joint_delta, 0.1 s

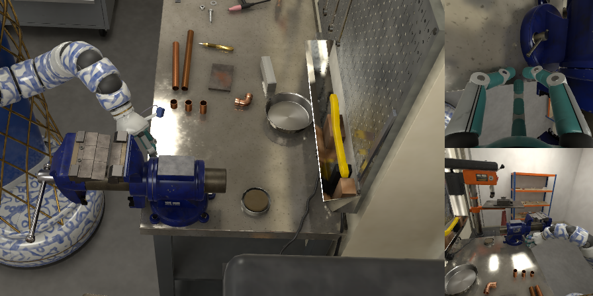R joints -46 10 -24 32 -80 -31 64, 652 162 31, 71 -4 -71, 31 -88 35, 15, tips 0 -15 147, 13 8 147, -14 7 147. Torso joints 487. Camera 1354 -346 1286, -39 44 -81, 70 71 5

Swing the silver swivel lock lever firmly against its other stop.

R538500495491525506507499t500500500i500500501m500500500
